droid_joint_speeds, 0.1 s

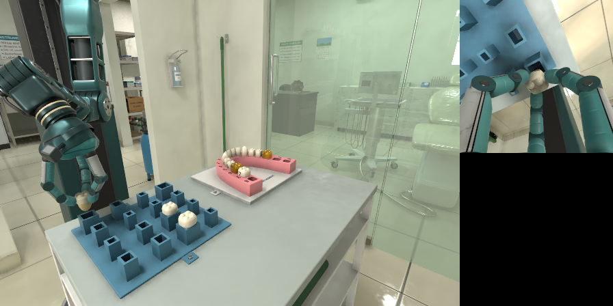R joints 46 4 112 38 -99 121, 357 -194 84, 0 0 -100, -91 -42 0, 26, tips 0 -20 153, 19 11 152, -19 11 152. Torso joints 778. Base. Camera 875 -359 321, -58 75 -32, 79 61 -2

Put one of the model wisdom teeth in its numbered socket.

[-0.32, 0.21, 0.43, 0.13, -0.52, 0.35, 0.93, 0.000, 0.000, 0.000, 0.000, 0.000, 0.000, 0.000, 0.000, 0.000, 0.000, 0.000, 0.000, 0.00]
